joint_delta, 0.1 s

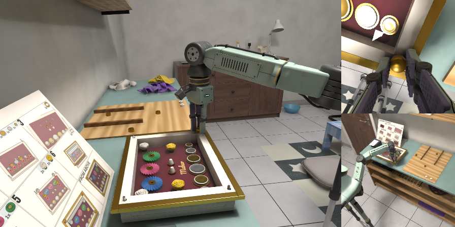R joints -38 97 79 80 -95 -102 116, 808 -24 72, 0 0 -100, 34 -94 0, 23. Torso joints 572. Base. Camera 956 656 383, -7 -93 -35, -99 9 -5

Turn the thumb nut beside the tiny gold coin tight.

R501498498500502498539477
